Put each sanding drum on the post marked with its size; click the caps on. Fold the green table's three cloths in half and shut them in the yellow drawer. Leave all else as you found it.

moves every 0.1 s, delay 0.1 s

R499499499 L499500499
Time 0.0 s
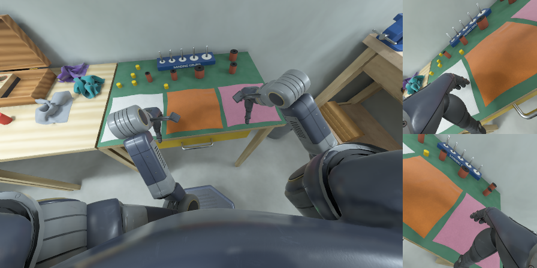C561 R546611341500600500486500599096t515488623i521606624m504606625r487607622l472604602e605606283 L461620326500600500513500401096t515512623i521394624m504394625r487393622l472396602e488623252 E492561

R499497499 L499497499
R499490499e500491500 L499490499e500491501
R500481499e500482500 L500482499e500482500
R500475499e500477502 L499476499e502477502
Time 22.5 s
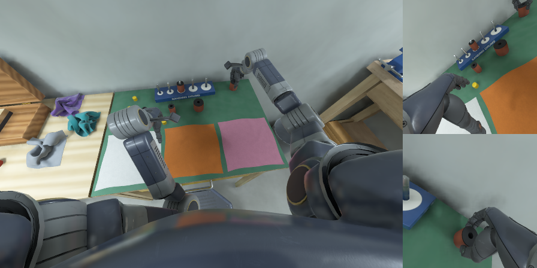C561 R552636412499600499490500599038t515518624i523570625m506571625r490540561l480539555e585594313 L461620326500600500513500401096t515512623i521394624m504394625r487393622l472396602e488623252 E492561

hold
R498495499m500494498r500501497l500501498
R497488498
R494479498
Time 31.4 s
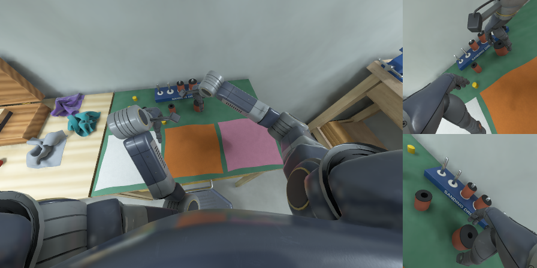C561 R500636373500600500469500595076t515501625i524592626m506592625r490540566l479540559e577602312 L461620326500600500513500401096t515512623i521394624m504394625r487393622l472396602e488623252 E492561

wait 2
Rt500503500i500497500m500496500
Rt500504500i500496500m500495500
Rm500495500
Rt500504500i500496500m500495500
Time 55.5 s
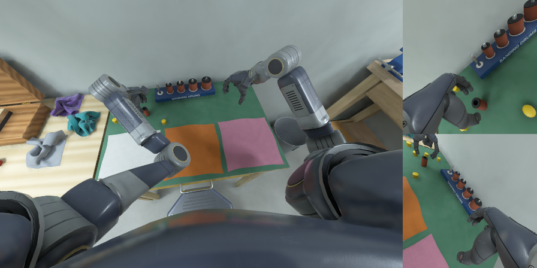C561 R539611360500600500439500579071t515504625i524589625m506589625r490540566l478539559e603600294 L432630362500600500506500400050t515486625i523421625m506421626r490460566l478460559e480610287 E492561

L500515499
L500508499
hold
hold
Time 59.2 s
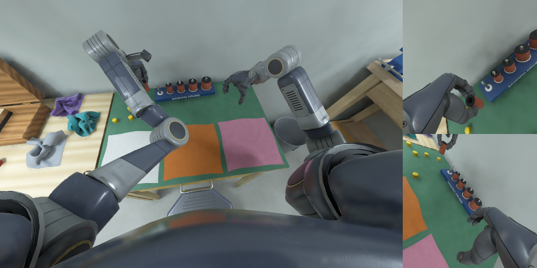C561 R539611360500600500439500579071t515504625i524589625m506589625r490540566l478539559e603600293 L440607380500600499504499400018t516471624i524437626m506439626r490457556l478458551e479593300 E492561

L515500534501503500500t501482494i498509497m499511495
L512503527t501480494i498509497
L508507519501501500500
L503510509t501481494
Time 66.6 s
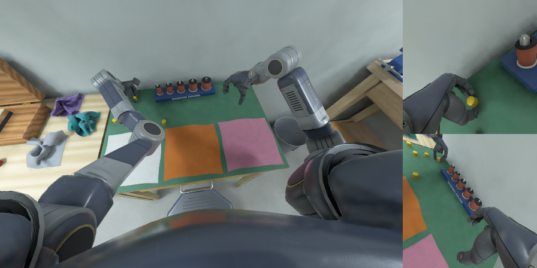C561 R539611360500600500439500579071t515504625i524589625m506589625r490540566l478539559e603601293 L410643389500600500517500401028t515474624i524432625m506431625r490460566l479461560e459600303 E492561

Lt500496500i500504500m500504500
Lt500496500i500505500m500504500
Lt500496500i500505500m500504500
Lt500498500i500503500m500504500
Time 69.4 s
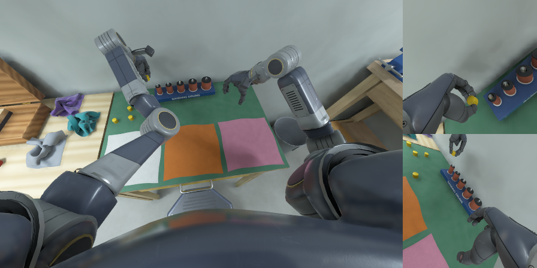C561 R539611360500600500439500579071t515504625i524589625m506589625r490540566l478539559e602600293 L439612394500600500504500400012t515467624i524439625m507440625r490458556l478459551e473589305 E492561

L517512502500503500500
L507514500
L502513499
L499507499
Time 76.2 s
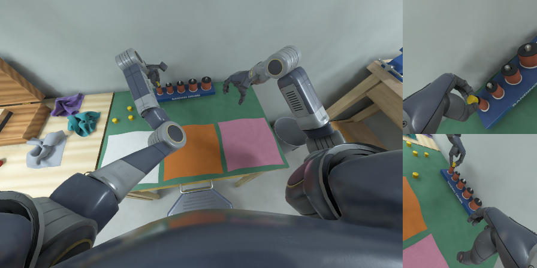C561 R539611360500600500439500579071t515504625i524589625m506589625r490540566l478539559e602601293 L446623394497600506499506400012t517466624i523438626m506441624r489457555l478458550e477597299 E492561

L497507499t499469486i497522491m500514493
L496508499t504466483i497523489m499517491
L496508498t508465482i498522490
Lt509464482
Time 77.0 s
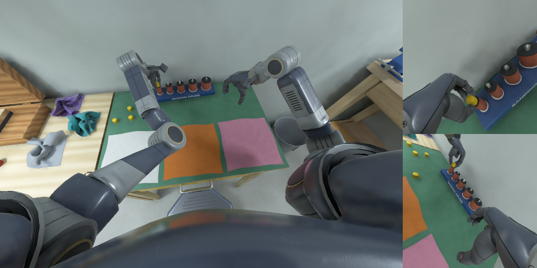C561 R539611360500600500439500579071t515504625i524589625m506589625r490540566l478539559e602601294 L446624395498600507500507400008t510464623i524439625m504443623r489457555l478458550e476598299 E492561

hold
L497505498
L497503498t510466483i501524490m502511495
L498501498
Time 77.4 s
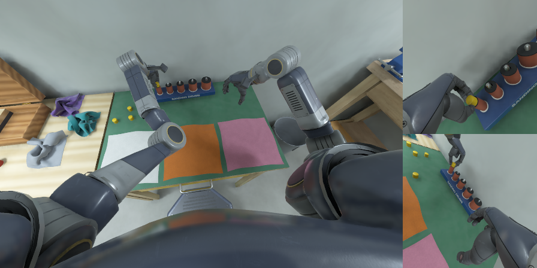C561 R539611360500600500439500579071t515504625i524589625m506589625r490540566l478539559e602601294 L446624395497600507499507400009t510465623i518438625m504444623r489457555l478458550e476598299 E492561

L499499498i499526488
L501498498m499508496
L502497498
Li492526487m499507497
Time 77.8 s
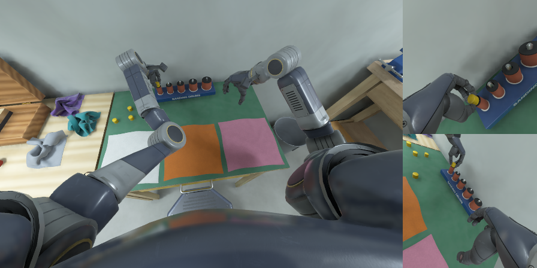C561 R539611360500600500439500579071t515504625i524589625m506589625r490540566l478539559e603601293 L445624394497600506500506400006t512463623i527439625m506446622r489457555l478458550e477597299 E492561

hold
Lt509465482i492529486m500510496
hold
Lt508472488i495522491m500507497
Lt502490497i497508498m500502499
Lt500501500i499499500m500499500
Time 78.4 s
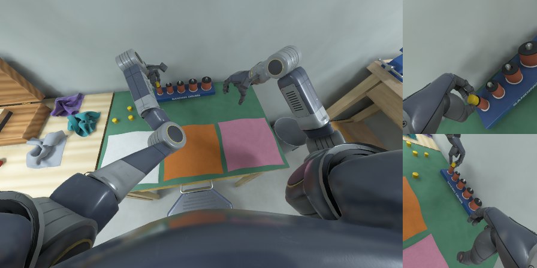C561 R539611360500600500439500579071t515504625i524589625m506589625r490540566l478539559e603601293 L445624394497600506500506400007t512463623i526438626m506446623r489457555l478458550e477597299 E492561

Lt500502500i500498500m500498500
Lt500503499i500497499m500497499
Lt500504499i500497499m500496499
Lt502513500i500489499m500485501r500502504l500500503
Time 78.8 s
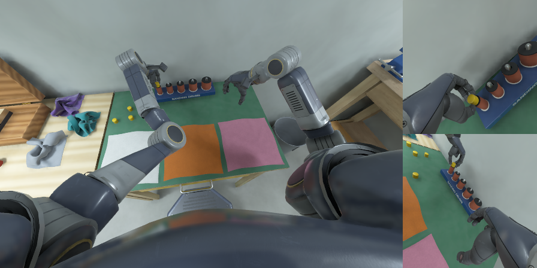C561 R539611360500600500439500579071t515504625i524589625m506589625r490540566l478539559e603601293 L445624394497600506500506400013t511466623i525434626m506442623r489457555l478458550e477597299 E492561

Lt503513502i499489500m500481502r500501503l500501504
Li499494500m500483502r501502507l501503506
Lm500495501r500501504l501502503
Lt501502500l501502504
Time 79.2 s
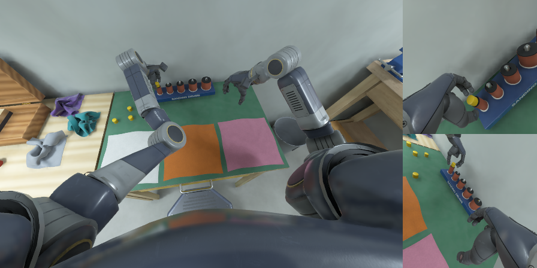C561 R539611360500600500439500579071t515504625i524589625m506589625r490540566l478539559e602601293 L446624394497600506499506400041t514480624i524424625m506423625r490459561l478460555e477597299 E492561

Li499501500m501503500r500500502
hold
Lr500500502l500500502
Lr500500502
L500498499r500500502
L500492499
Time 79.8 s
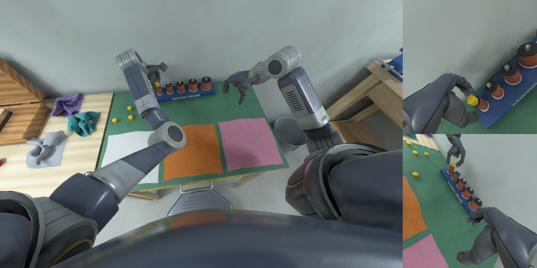C561 R539611360500600500439500579071t515504625i524589625m506589625r490540566l478539559e602601293 L446623394497600506499506400040t515481624i523426625m507425625r490460565l478461559e477597299 E492561

L499485499
L496480497
L492478494500499500500
L482485488499497499500
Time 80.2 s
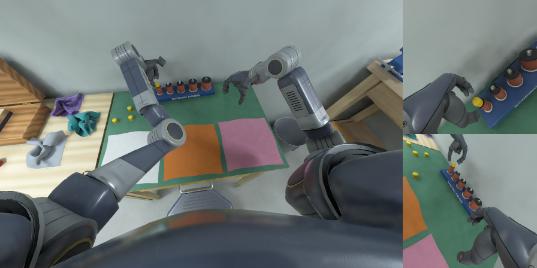C561 R539611360500600500439500579071t515504625i524589625m506589625r490540566l478539559e602601293 L445617394497600506500506400040t515481624i523426625m507425625r490460566l478461560e477595300 E492561

L472494482498495499500e496499503
L466501478498495499500e494502502
L465502477498495499500e491504501
L465503477498494499500e489505501
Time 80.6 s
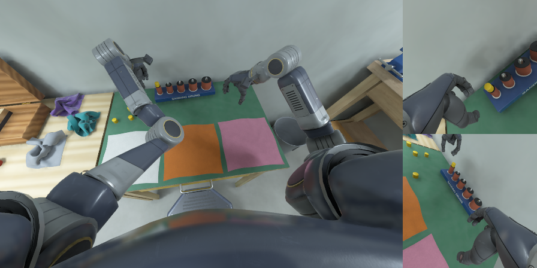C561 R539611360500600500439500579071t515504625i524589625m506589625r490540566l478539559e603601293 L433614386498600504507504400040t515481624i523426625m507425625r490460566l478461560e475594302 E492561

L465504477498494499500e489503502
L466506478498495499500
L469509479498495499500
L472518482499495499500
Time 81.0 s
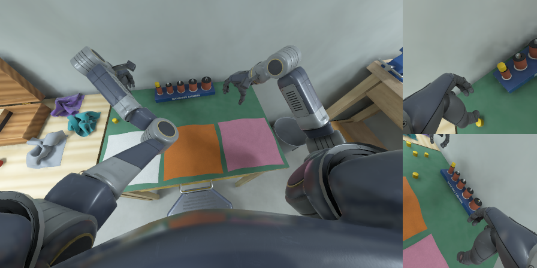C561 R539611360500600500439500579071t515504625i524589625m506589625r490540566l478539559e603601293 L418617377499600501515501401040t515481624i523426625m507425625r490460566l478461560e471597302 E492561

L477526486
L483532490500498500500
L488535492500498500500
L493533495e499512491
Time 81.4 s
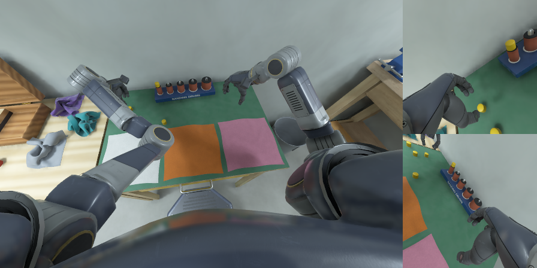C561 R539611360500600500439500579071t515504625i524589625m506589625r490540566l478539559e603601293 L409629372500600500520500402040t515481624i523426625m507426625r490460566l478461560e467602299 E492561

L497528498e501509493
L500521499
L500514499
L500507499
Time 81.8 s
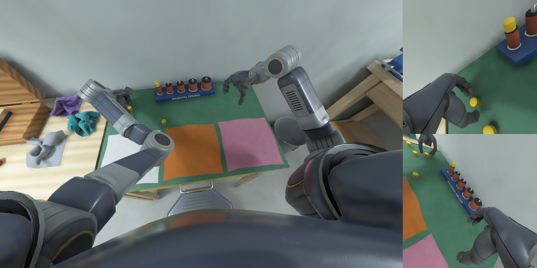C561 R539611360500600500439500579071t515504625i524589625m506589625r490540566l478539559e603600293 L408640371500600500520500402040t515481624i523426625m507426625r490460566l478461560e466607296 E492561

hold
hold
Lt500496500i500504500m500504500
hold
Lt500496500i500504500m500504500
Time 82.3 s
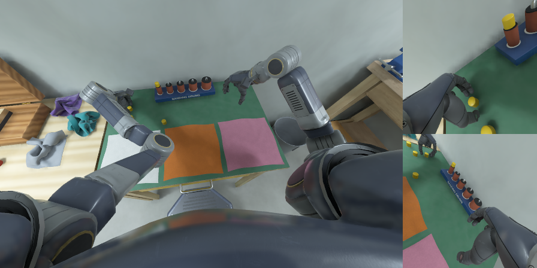C561 R539611360500600500439500579071t515504625i524589625m506589625r490540566l478539559e603600293 L408642371500600500520500402037t515479624i523428625m507428625r490460566l478461560e466608295 E492561

Lt500496500i500504500m500505500
Lt500496500i500504500
Lt500496500i500504500m500505500
L500500499t500496500i500504500m500505500
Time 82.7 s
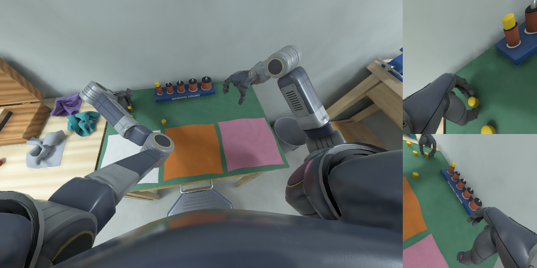C561 R539611360500600500439500579071t515504625i524589625m506589625r490540566l478539559e603600293 L408642371500600500520500402027t515474624i523433625m507433625r490460566l478461560e466608295 E492561

Lt500496500i500504500m500505500
Lt500496500i500504500m500505500
Lt500496500i500504500m500505500
Lt500501500i500505500m499500500
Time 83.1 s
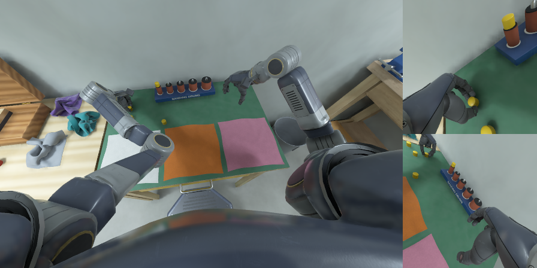C561 R539611360500600500439500579071t515504625i524589625m506589625r490540566l478539559e603600293 L408642371500600500520500402018t515471624i523437625m507438625r490460566l478461560e466608295 E492561

Lt500498500i500501500m500501500
Lt502483495i499506498m499507497r500500499l501500499
Lt504468487i498512495m499514493r500500497l501500497
Lt503470488i498513495m499514493
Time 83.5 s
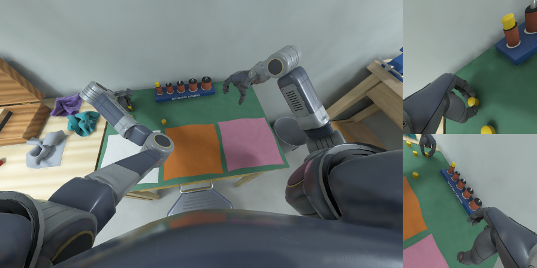C561 R539611360500600500439500579071t515504625i524589625m506589625r490540566l478539559e603600293 L408642371500600500520500402015t515469624i524439625m506440625r490460565l479461559e466608295 E492561

Li498515494m500515493r500500497l501500497
Lm500515493r500500497l501499497
Lt503471488i497515494
Lt503470487m498516492r500500497l500500498
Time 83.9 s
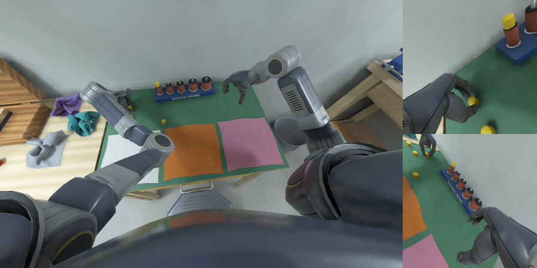C561 R539611360500600500439500579071t515504625i524589625m506589625r490540566l478539559e603600293 L408642371500600500520500402013t515468624i525440625m507440625r490460561l479460555e466608295 E492561

L500498499t504469486i496515494r500499497l500500498
L501492500t504468486i496516494m499517492l500500498
L503484501r500499498l500499498
L506476502t504468485i497518493r500499498
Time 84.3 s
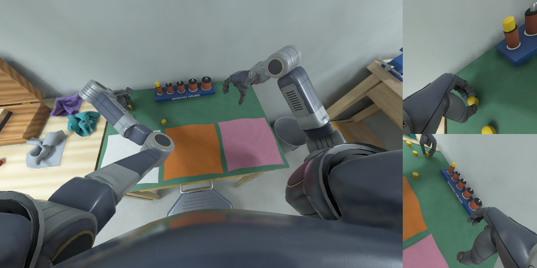C561 R539611360500600500439500579071t515504625i524589625m506589625r490540566l478539559e603600293 L408639371500600500520500402012t515467624i524439625m504441625r490459558l479460553e466607296 E492561

L508468503t504467484i497519492l500499499
L509462504t504466484m501517491r499499499l500499499e505482512
L510460504i496519492r499499499e506480513
L513461506t504465483i496520492m499518490
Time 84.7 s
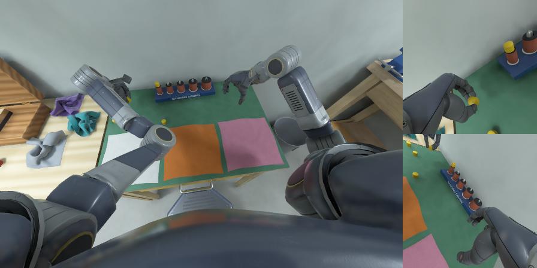C561 R539611360500600500439500579071t515504625i524589625m506589625r490540566l478539559e603600293 L412625373500600501520501402012t516467624i525439625m508440625r490458556l478459551e468602299 E492561

L516465507t504467484i496518493m496517491r500499499
L521474510500502500500t503472489i496514495m496514493
L527484514500505500500
L533492517500506500500i495514494
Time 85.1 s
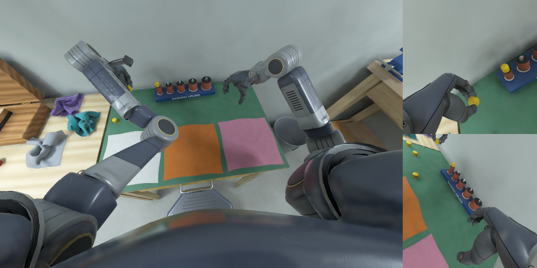C561 R539611360500600500439500579071t515504625i524589625m506589625r490540566l478539559e603600294 L420612377500600500518500402012t515467624i525440625m507440625r490457556l478459551e471595303 E492561

L536497518500506500500t504472488e511492500
L538499518500507500500e512493499
L538499518500507500500e509494499
L538500519500506500500e508493500
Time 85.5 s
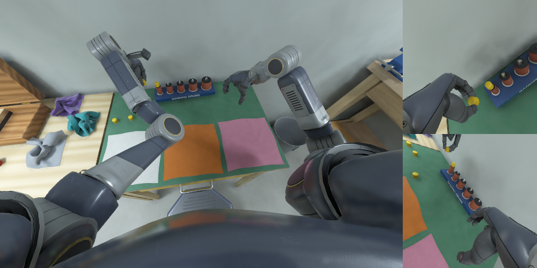C561 R539611360500600500439500579071t515504625i524589625m506589625r490540566l478539559e603600293 L437611386500600500508500400013t515467624i524439625m506441625r490457556l478459551e476592303 E492561

L538500519501506500500
L538499519501507499500
L536500517500507499500
L525507512500505500500t504471487i497516494m499515493
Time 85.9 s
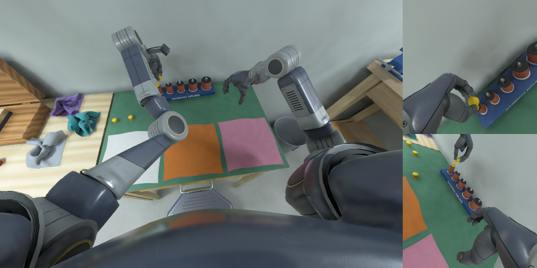C561 R539611360500600500439500579071t515504625i524589625m506589625r490540566l478539559e602600293 L454611394500600500498500400013t515467624i524439625m506441625r490457556l478459551e479589303 E492561

L514513506t505467484i497518492m499517491
L505515502t505465483i497519492
L501513500
L499508499
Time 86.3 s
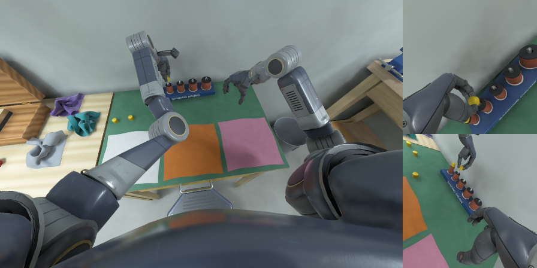C561 R539611360500600500439500579071t515504625i524589625m506589625r490540566l478539559e602600293 L460616397500600500495500400012t516467624i524439625m508441625r490457556l478459551e479589302 E492561

hold
hold
L499499498
hold
hold
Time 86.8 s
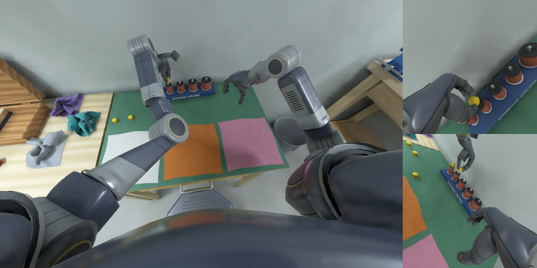C561 R539611360500600500439500579071t515504625i524589625m506589625r490540566l478539559e602600293 L460618397500600500495500400012t516467624i525439625m508441625r490457556l478459551e479590302 E492561

L499500499500500502500
L500500499499500503500
L500500499499500503500
L499500499499500504500
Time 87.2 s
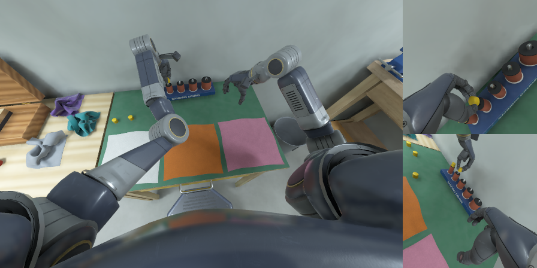C561 R539611360500600500439500579071t515504625i524589625m506589625r490540566l478539559e603600293 L460618397497600499495499400012t516467624i525439625m508441625r490457556l478459551e479590302 E492561

L499500499498501505500
L500500499498500505500
L499500499499500505500
L500501499499500504500
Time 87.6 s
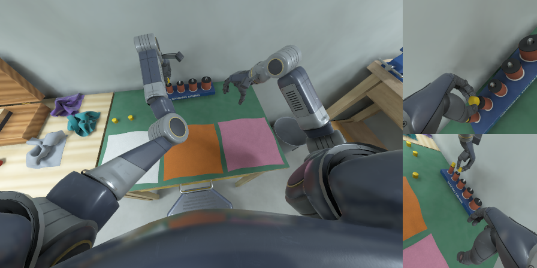C561 R539611360500600500439500579071t515504625i524589625m506589625r490540566l478539559e603600293 L460618397490599496495496400012t516467624i525439625m508441625r490457556l478459551e479590302 E492561

L500502499498500504500
L499502499
L499504499
L499505499
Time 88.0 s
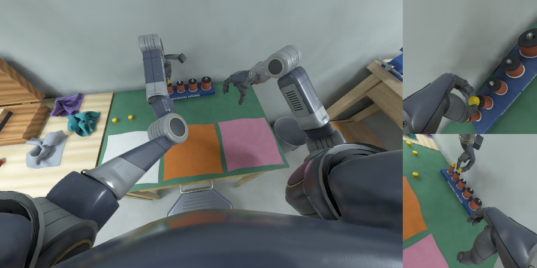C561 R539611360500600500439500579071t515504625i524589625m506589625r490540566l478539559e602600293 L460619398485599494495494400012t516467624i525439625m508441625r490457556l478459551e479590302 E492561

L499505498
L499504498
L500504499
L500504499
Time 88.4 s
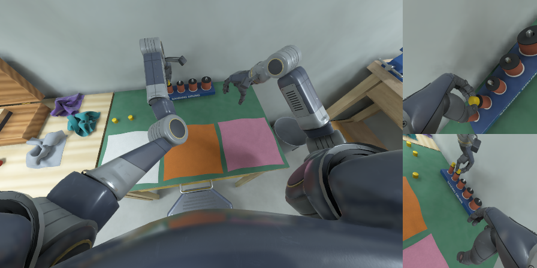C561 R539611360500600500439500579071t515504625i524589625m506589625r490540566l478539559e602600293 L460622398485599494495494400012t516467624i525439625m508441625r490457556l478459551e479591302 E492561

L499505498t504464482i496520492m497518490
L499507499t505462480i496520491m497519489
L499507499e501499500
L499507499i494521491m502514492
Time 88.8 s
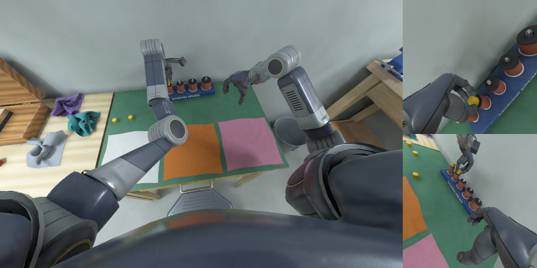C561 R539611360500600500439500579071t515504625i524589625m506589625r490540566l478539559e602600294 L459622398485599495495494400010t517467624i526440625m505444624r490457556l478459551e478592302 E492561

L500507499
hold
L503507498t501461480m496513494
hold
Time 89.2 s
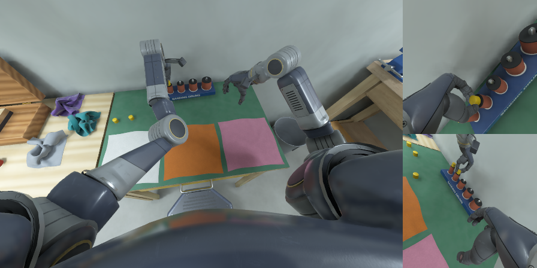C561 R539611360500600500439500579071t515504625i524589625m506589625r490540566l478539559e603601294 L459623398485599495495495400011t518468624i521439625m509445623r490457556l478459551e479591302 E492561

hold
L502504498t504464482i501519492m498509495
L501503498t503468485i501517493m498507496
L501501498t502471487i501516494m498506497
L501499499t501473489i499515495m499501500
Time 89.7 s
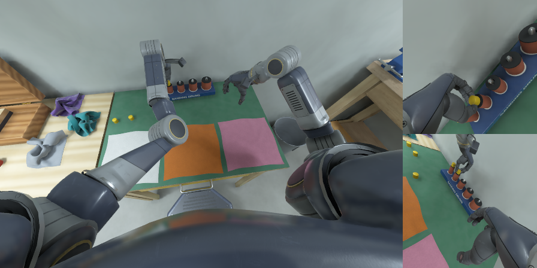C561 R539611360500600500439500579071t515504625i524589625m506589625r490540566l478539559e603601294 L459623398485599495496494400009t516467624i523438625m506448622r490457556l478459551e479591302 E492561

L501498500t501476490i498515495m500497502
L501498500t500477491i497516494m501495503
L501498500i497517494
Lt501478492
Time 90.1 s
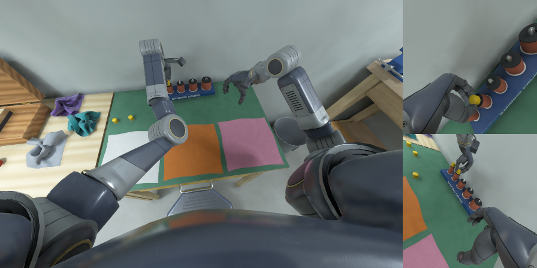C561 R539611360500600500439500579071t515504625i524589625m506589625r490540566l478539559e603600294 L459623398485599495496494400008t515466623i523437625m506450621r490457556l478459551e479591302 E492561

L501498500
Lt501479492m500495503
Lt501484494i498512496m500497502
Lt500494499i499504499m500499501
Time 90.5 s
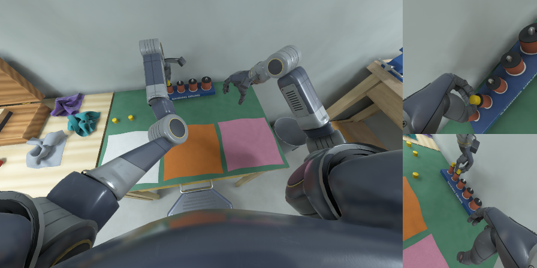C561 R539611360500600500439500579071t515504625i524589625m506589625r490540566l478539559e603600294 L459623398485599494495494400008t515466624i524437625m506449622r490457556l478459551e479591302 E492561

Lt501501500i500499500m500500499
Lt501502500i500498500m500498499
Lt501503500i500496500m500496500
Lt501503500i500496500m500495501
